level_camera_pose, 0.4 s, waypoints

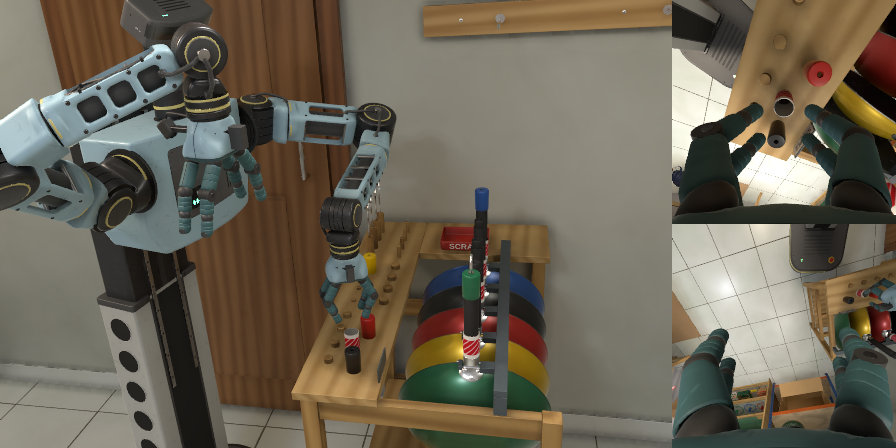R -189 354 888, 0 100 0, 46 0 89, 112, tips 19 -66 131, 19 66 131, -19 66 131, -19 -66 131. L -33 743 1226, 0 100 0, 98 0 20, 42, tips 19 29 131, 19 -29 131, -19 -29 131, -19 29 131. Base. Camera 847, -3 40 91, 100 8 0
R453588472500600500546500589112t500500500i500500500m500500500r500500500 L492686556500600500598500520042t500500500i500500500m500500500r500500500 B500500500

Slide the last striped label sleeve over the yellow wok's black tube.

R453589472 L492691557500600500598500520032t500495500i500505500m500505500r500495500
